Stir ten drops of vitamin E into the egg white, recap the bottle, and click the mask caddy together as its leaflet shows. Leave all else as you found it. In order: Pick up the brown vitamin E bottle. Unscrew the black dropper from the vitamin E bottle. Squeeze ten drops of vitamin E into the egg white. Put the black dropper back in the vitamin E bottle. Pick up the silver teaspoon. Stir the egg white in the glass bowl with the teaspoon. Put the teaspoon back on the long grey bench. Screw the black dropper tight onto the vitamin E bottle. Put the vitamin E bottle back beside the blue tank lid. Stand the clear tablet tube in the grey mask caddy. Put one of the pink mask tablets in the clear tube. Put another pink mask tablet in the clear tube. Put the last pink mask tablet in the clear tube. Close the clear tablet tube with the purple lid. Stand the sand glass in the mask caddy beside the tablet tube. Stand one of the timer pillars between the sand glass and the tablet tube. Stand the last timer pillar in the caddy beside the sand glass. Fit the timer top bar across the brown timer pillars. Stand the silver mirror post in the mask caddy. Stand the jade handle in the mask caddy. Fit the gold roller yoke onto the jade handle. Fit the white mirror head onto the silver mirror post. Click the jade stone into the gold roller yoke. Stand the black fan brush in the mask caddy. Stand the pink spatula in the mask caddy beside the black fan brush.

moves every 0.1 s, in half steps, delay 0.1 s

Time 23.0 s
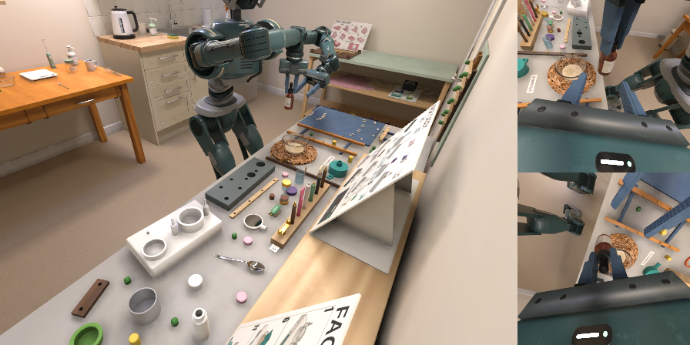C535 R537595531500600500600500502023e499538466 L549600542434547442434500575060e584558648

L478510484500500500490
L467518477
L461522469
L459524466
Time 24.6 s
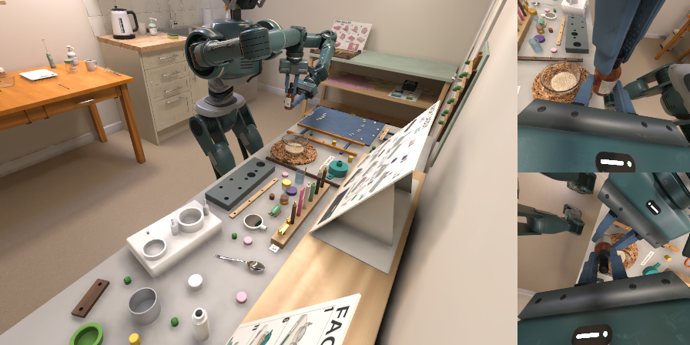C535 R537595531500600500600500502023e499538466 L535608531434547442434500575036e589560633

R500500500500456500500 L500500500
R500500500500410500500
R500500500501396502500
R500498500501396502500
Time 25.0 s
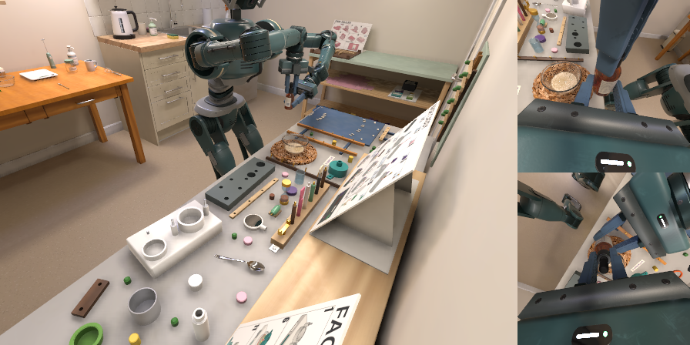C535 R537595531500600500594500534023e499540466 L535608531434547442434500575036e589560633

R500500500502394499500 L500500500
R500500500502396499500
R500498500500396500500
R500498500500396500500
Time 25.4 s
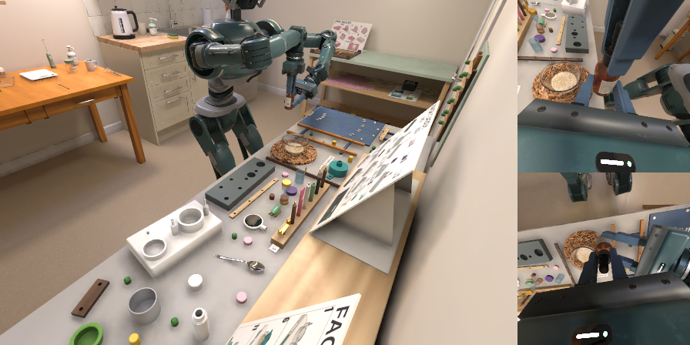C535 R537595531500600500541500591023e500544465 L535608531434547442434500575036e589560633

R501500502503396500500
R500500500503394500500
R500500500502394499500
R501500502502396499500
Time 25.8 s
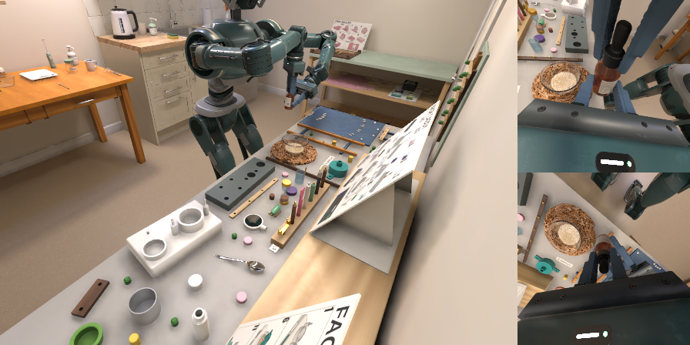C535 R537595531500600500462500593023e501548465 L535608531433547442434500575036e589560633

R501500502500396500500
R501498502502396499500
R501498502503394500500
R500500503503396500500e501506502
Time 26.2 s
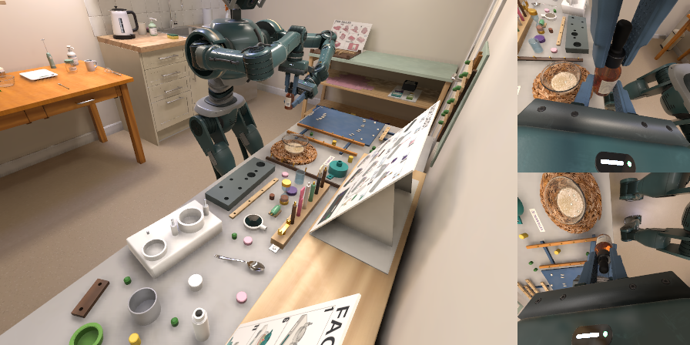C535 R537594531500600499407500538023e502552466 L535608531434547442434500575036e589560633

R500500503503396500500
R500498503503396500500e497486500
R498498501503394500500
R498500501502396499500
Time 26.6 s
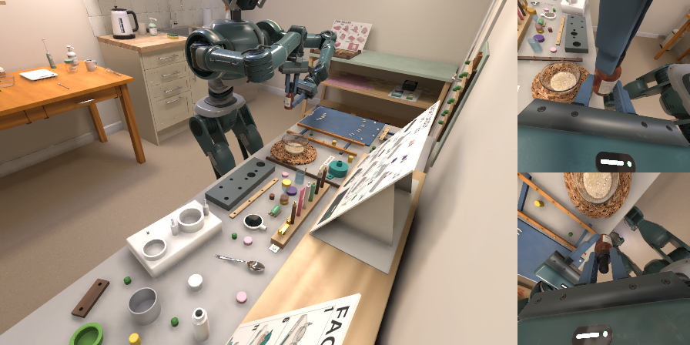C535 R537594531500600500408500460023e502551466 L534608531433547442434500576036e589560633

R500500500503396500500
R500498500501394502500e501504502
R500500503501394502500e498482501
R498498501501396502500
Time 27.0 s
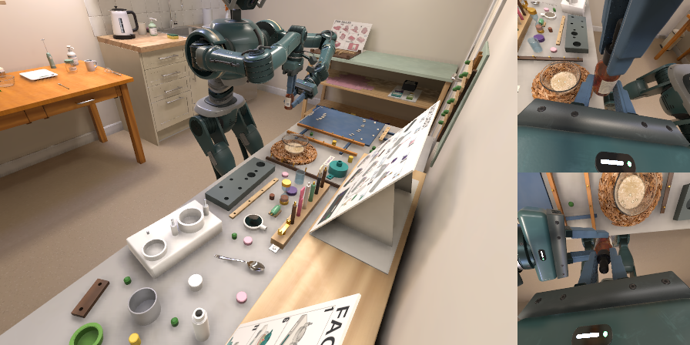C535 R537594531500600500475500403023e502551466 L534608531433547442434500575035e589560633

R498498501501396502500e500500500
R498500501501402502500
R498500501501440502500
R498500501501480502510
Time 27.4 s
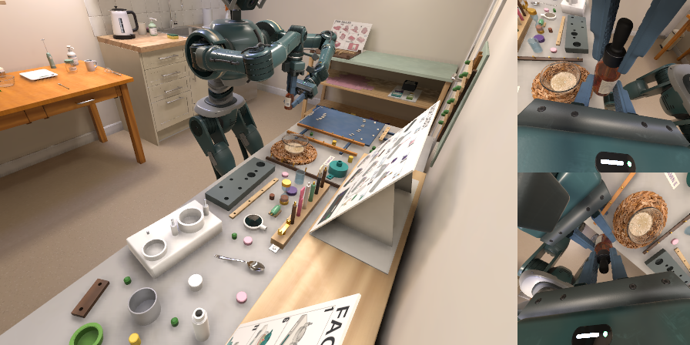C535 R537594531500600499541499409023e502552466 L534608531433547442434500575035e589561633

R499500498500496500509
hold
R500500500
R500500500501508502500
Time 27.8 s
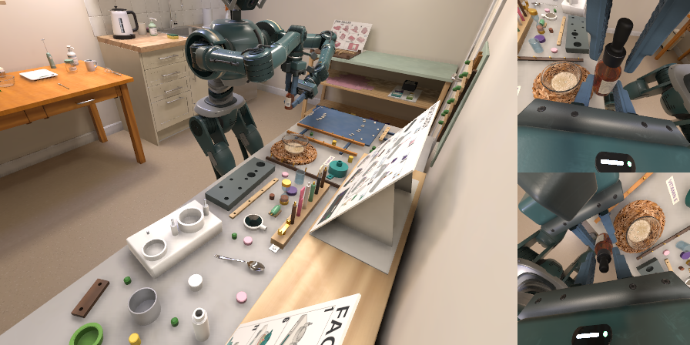C535 R537594531500600499550499413032e502552466 L535608531434547442434500575035e589560633

R500500500501546502500
R500500500500586500500
R500500500499600498500
R500500500500604500500
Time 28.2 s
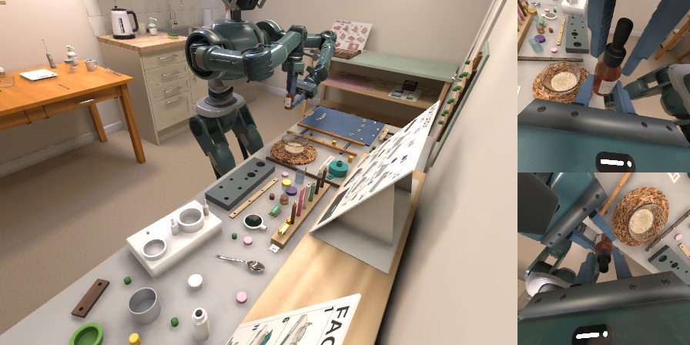C535 R537594531500600500518500402032e502551466 L535608531434547442434500575035e589560633

R500500500500604500500
R500500500500604500500
R500500500500604500500e497476502
R500500500500604500500
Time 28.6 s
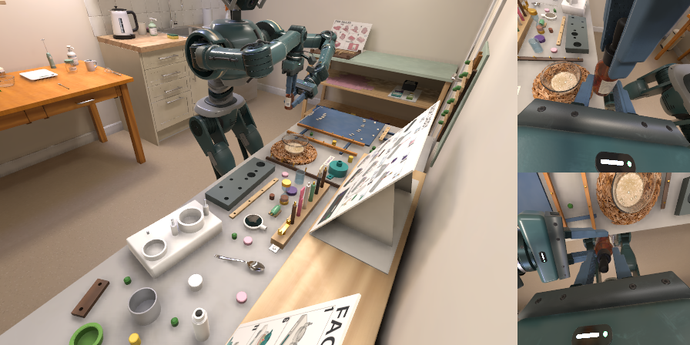C535 R537594531500600500434500425032e501547465 L535608531434547442434500575035e589560633

R500500500500604500500
R500500500500604500500
R500498500500606500500
R500500500500604500500
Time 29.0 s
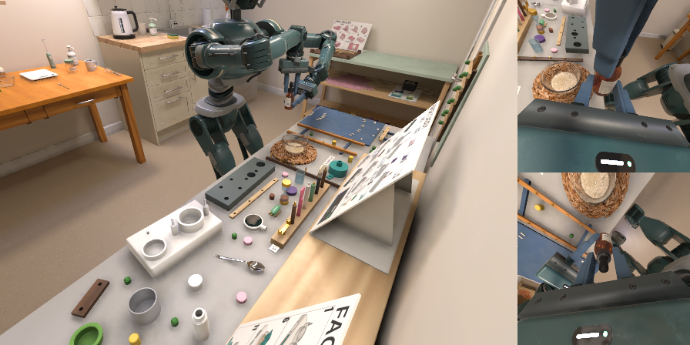C535 R537594531500600500401500485032e500544466 L535608531434547442434500575035e589560633

R500500500500604500500
R500500500500604500500e494476502
R500500500500604500500
R500500500498604501500
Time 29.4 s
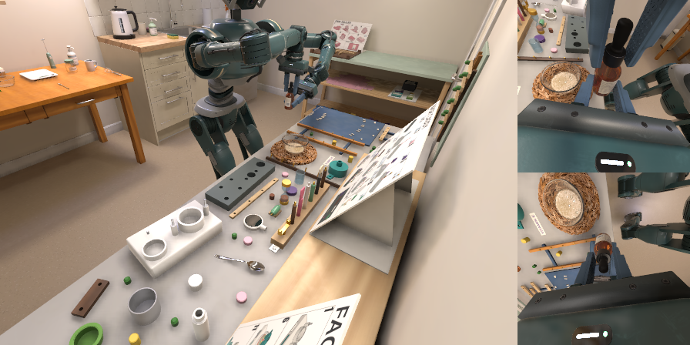C535 R537594531500600500420500561032e499540466 L535608531434547442434500575035e589560633

R498500501500604500500
R498500501500604500500
R500498500500604500500e492472506
R500500500498604501500
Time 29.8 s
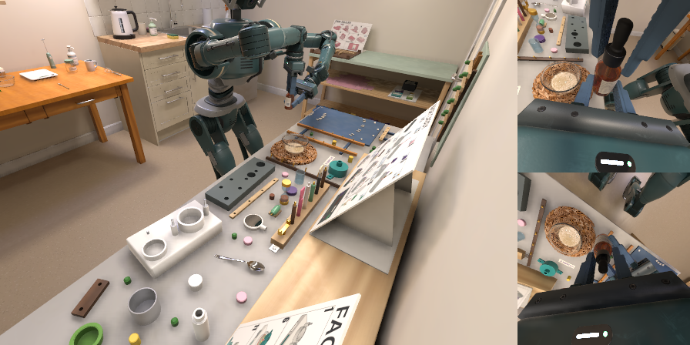C535 R537594531500600500488500599032e498536467 L535608531434547442434500575035e589560633

R500500500498606501500
R500500500500604500500
R500500500500604500500
R500500500500604500500
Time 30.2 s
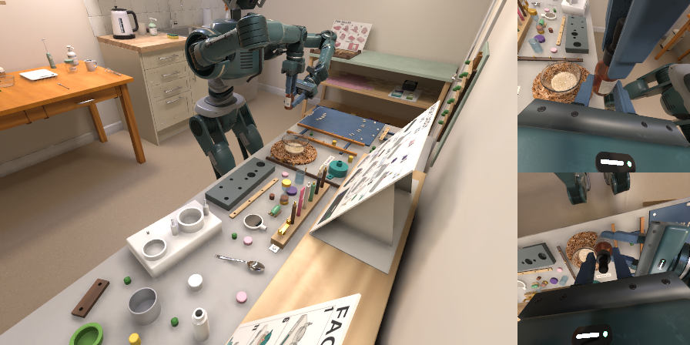C535 R537594531500600500563500578032e497530468 L535608531434547442434500575035e589560633

R500500500498604501500
R500496500498598501500
R501482502500560500500
R500470500e488476507
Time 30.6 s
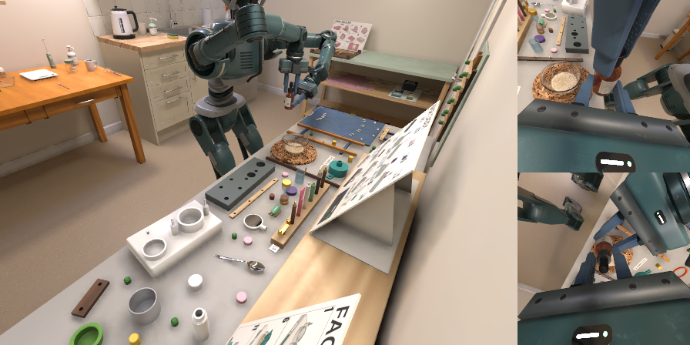C535 R537594531500600500599500510032e495524470 L535608531434547442434500575035e589560633

R499476498500502500500e491484504
hold
R500500500
hold
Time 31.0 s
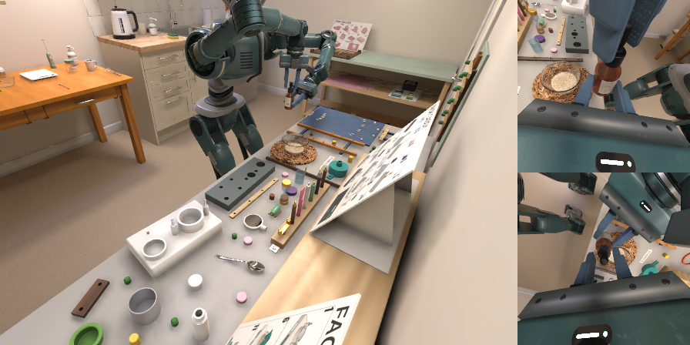C535 R537590531500600500600500501032e493521471 L535608531434547442434500575035e589560633

hold
R500500500500500500475
hold
hold
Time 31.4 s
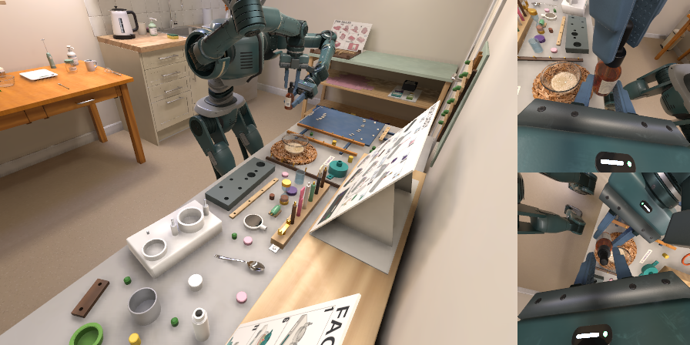C535 R537590531500600500600500501031e493521471 L535608531434547442434500575035e589560633

hold
hold
R498500501
hold
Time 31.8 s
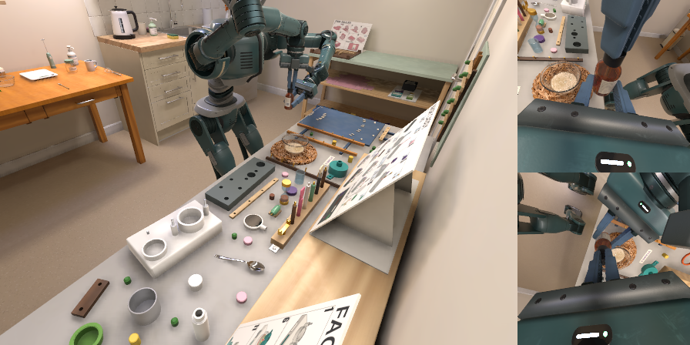C535 R537590531500600500600500501007e493521471 L534608531434547442434500575035e589560633

hold
hold
hold
R498500501500458500500
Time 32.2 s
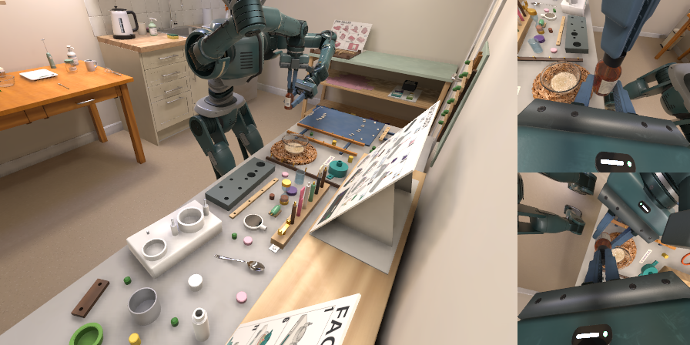C535 R537590531500600500600500501007e493521471 L534608531434547442434500576035e589560633

R498500501500414500500
R499500498501400502500
R499500498501398502500
R499500498500400500500
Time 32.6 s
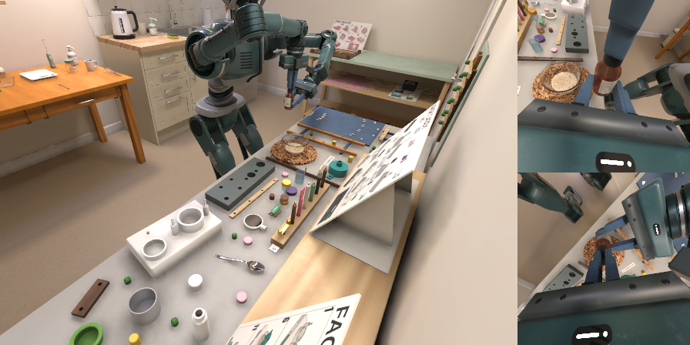C535 R537590531500600500587500550007e495525469 L534608531434548442434500575035e589560633

R500500500502400499500
R500500500502400499500
R499500498500400500500
R499500498500400500500e506520495
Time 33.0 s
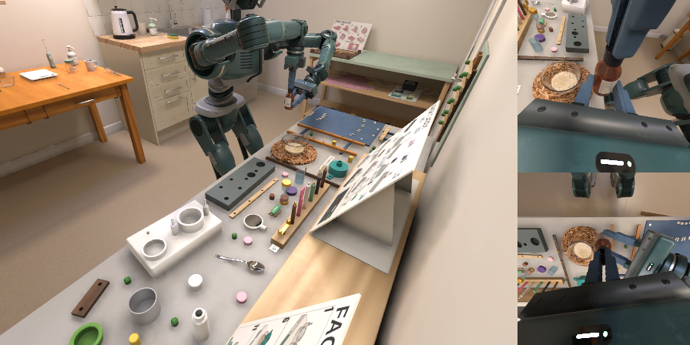C535 R537590532500600500527500596007e497532467 L535608531434548442434500575035e589560633

R502500499500400500500
R502500499501400502500
R502500499503400500500
R502500499502400499500
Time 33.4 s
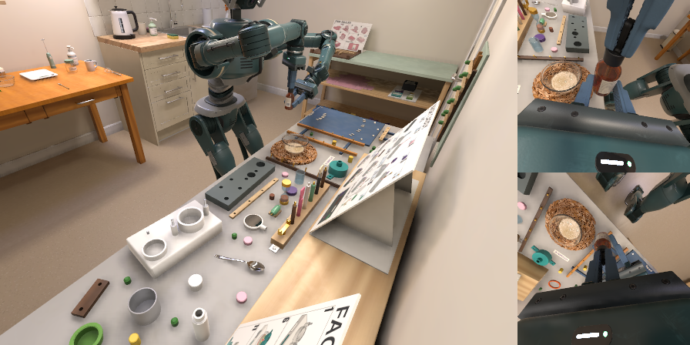C535 R536589532500600499453500588007e499537467 L535608531434547442434499575035e589560633

R502500499502400499500
R503500500502400499500
R503500500500406500500e504514499
R501500502500442500500
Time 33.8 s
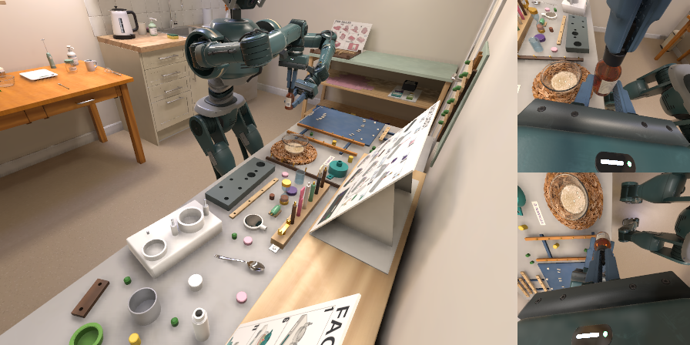C535 R536589531500600500405500530007e500542466 L535608531434547442434499575035e589560633

R501500502502482499507
R503500500502498499500
hold
hold
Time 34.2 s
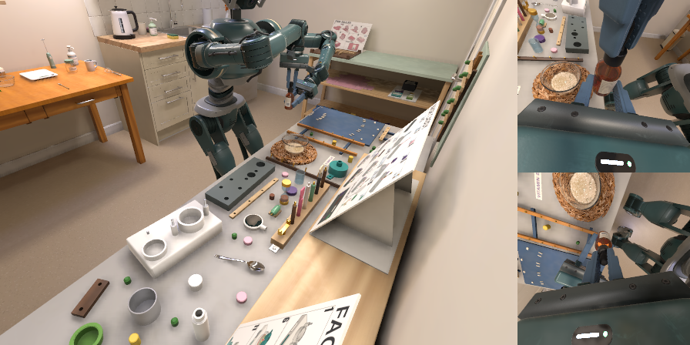C535 R537589531500600500400500505014e500543466 L535608531434547442434500575035e589560633

hold
hold
R498500501500500500496
hold
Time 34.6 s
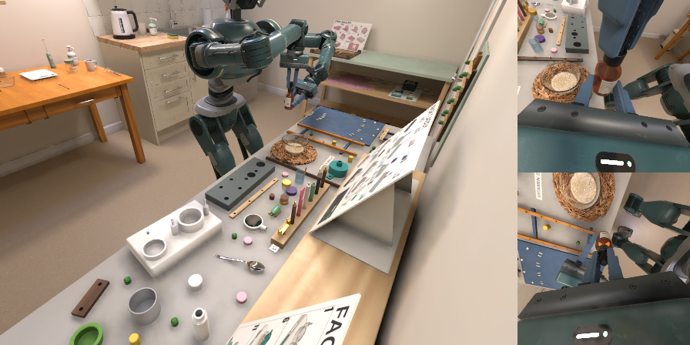C535 R537589531500600500400500505014e500543466 L535608531434547442434500575035e589560633

R500500500
R502500499500500500497
hold
hold
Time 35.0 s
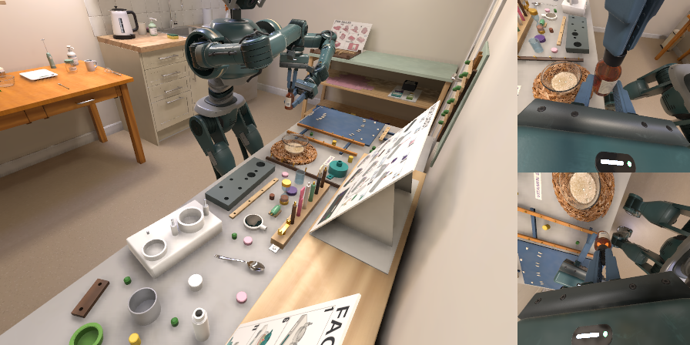C535 R536589531500600500400500505008e500543466 L535608531434547442434500575035e589560633

hold
hold
hold
R500500500500500500505
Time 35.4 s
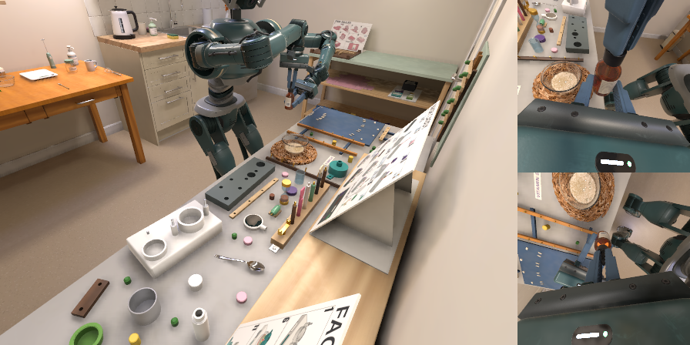C535 R536589531500600500400500505008e500543466 L535608531434547442434500575035e589560633

hold
R500500500500500500497
hold
hold
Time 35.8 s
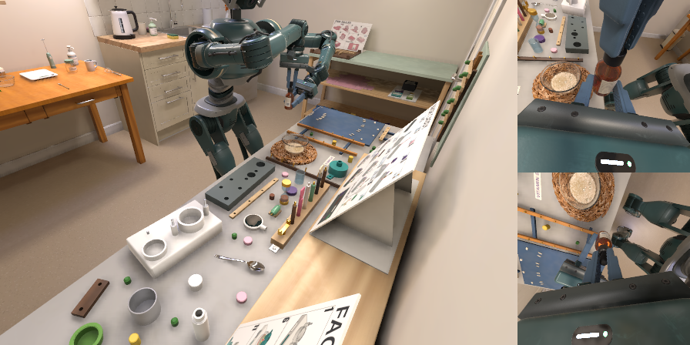C535 R536589531499600500400499505011e500543466 L535608531434547442434500575035e589560633

hold
hold
hold
hold
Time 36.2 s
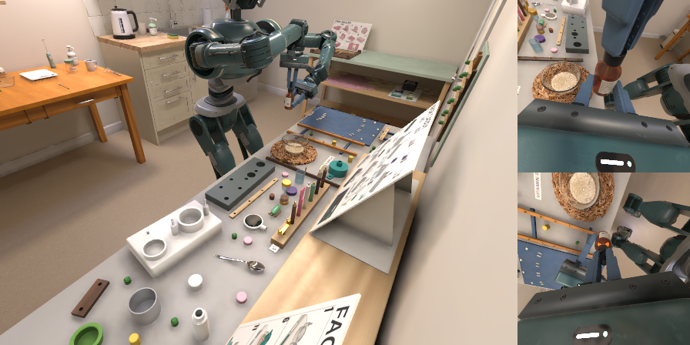C535 R536589531499600500400499505010e500543466 L535608531434547442434500575035e589560633

R503502500499500498504
hold
hold
hold
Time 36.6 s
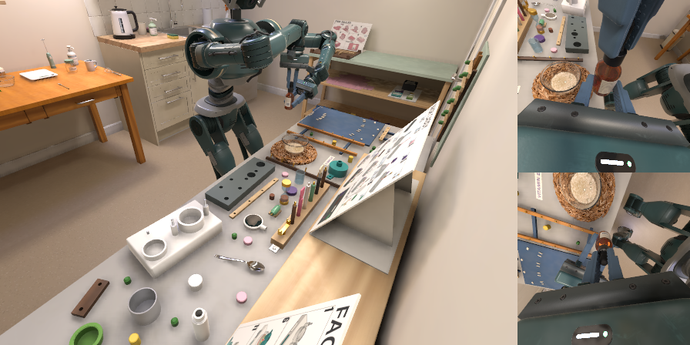C535 R537590531500600500400500505014e500543466 L535608531434547442434500575035e589560633

R500500500502500499496
hold
hold
hold
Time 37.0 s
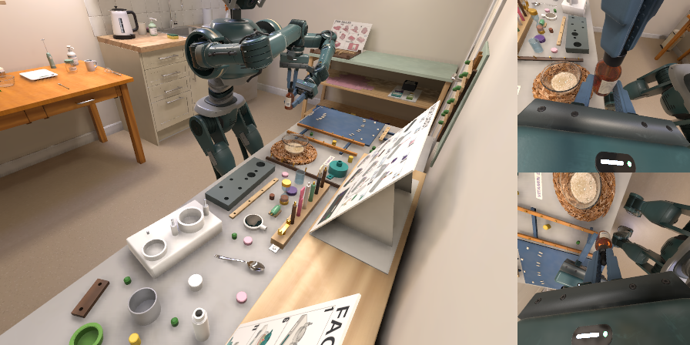C535 R537589531500600500400500505011e500543466 L535608531434547442434500575035e589560633

hold
hold
hold
hold
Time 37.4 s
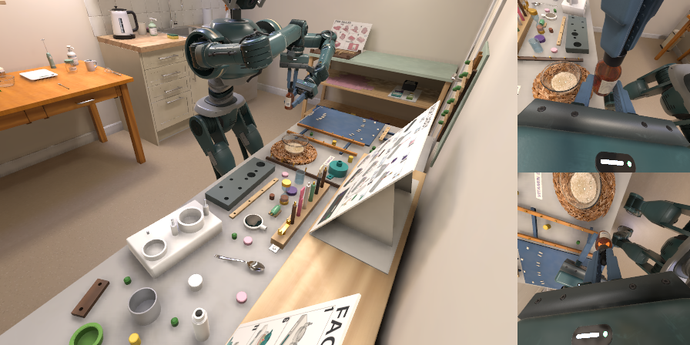C535 R537589531500600500400500505011e500543466 L535608531434547442434500575035e589560633

hold
hold
hold
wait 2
R500500500500500500503
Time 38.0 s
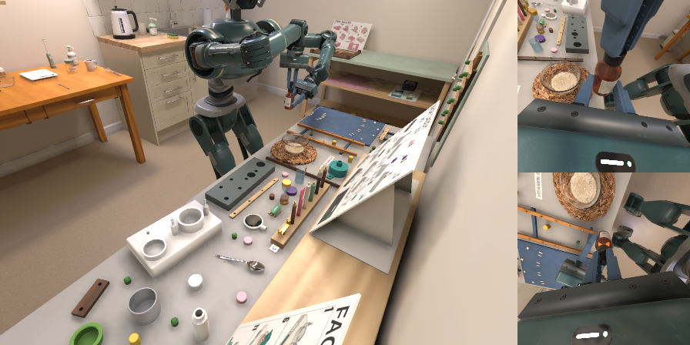C535 R537589531500600500400500505011e500543466 L535608531434547442434500575035e589560633

hold
hold
hold
R500500500499500498496
